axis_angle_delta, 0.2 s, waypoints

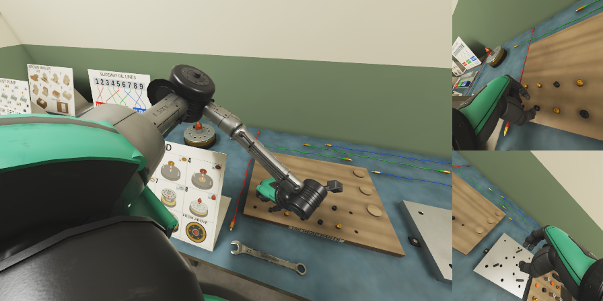R 602 -301 307, 1 0 -100, 87 50 1, 31, tips 15 23 124, 24 70 125, 6 70 125, -10 40 66, -21 39 60. L 385 159 66, 1 1 -100, -50 -87 -2, 12, tips 15 -28 124, 15 -66 125, 7 -43 74, -10 -40 66, -22 -39 60. Base. Head 43 40. Camera 72 58 557, 54 52 -66, 69 -73 -2

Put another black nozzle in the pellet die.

right position: 0.0 0.0 0.0; gripper: 3.1; thumb: 0.0 0.0 -0.1; ring: 0.0 0.0 0.0; little: 0.0 0.0 0.0
left position: -0.3 -0.4 -0.9; rotation: -0.78 0.59 -0.19 0.2; gripper: 1.2; thumb: 0.0 0.0 0.0; index: 0.0 0.0 0.0; middle: 0.0 0.0 0.0; ring: 0.0 0.0 0.0; little: 0.0 0.0 0.0
